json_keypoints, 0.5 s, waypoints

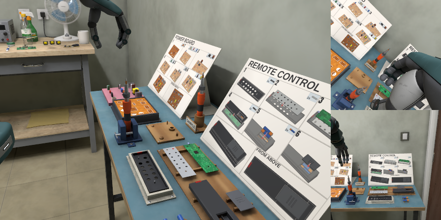R 470 160 312, 0 0 -100, 94 33 0, 40, tips 15 19 124, 24 74 125, 6 74 126. Base. Camera 614 -568 431, 2 92 -40, 100 -1 2
{"arm": {"points": [470.0, 160.0, 431.9, 442.0, 149.9, 311.8, 498.5, 169.9, 311.9], "thumb": [15.2, 19.4, 124.2], "index": [23.7, 74.2, 125.3], "middle": [6.4, 74.4, 125.5]}, "base": [0.0, 0.0, 0.000]}

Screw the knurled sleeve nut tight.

{"done": true}
